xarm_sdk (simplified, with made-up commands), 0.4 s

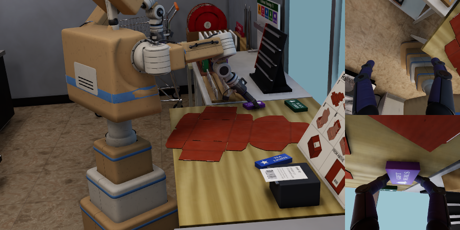R 592 -174 17, 59 -21 -78, 34 94 0, 49, tips 0 -34 145, 0 32 146. L 354 206 196, 0 0 -100, 0 -100 0, 126, tips 0 75 146, 0 -74 147. Base. Camera -767 -1512 669, 53 78 -34, 81 -58 -7
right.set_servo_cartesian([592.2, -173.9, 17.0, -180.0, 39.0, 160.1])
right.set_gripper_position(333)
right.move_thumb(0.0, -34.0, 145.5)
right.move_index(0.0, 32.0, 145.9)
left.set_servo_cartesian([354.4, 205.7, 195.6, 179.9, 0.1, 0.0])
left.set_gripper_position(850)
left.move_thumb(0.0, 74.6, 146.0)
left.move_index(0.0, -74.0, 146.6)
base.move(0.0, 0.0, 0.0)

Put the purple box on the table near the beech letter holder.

right.set_servo_cartesian([591.8, -174.2, 15.3, -180.1, 38.9, 160.1])
right.set_gripper_position(346)
right.move_thumb(0.0, -36.2, 145.5)
right.move_index(0.0, 34.2, 146.0)
left.set_servo_cartesian([354.2, 205.8, 194.7, 179.9, 0.0, 0.0])
base.move(0.2, 0.0, 0.0)
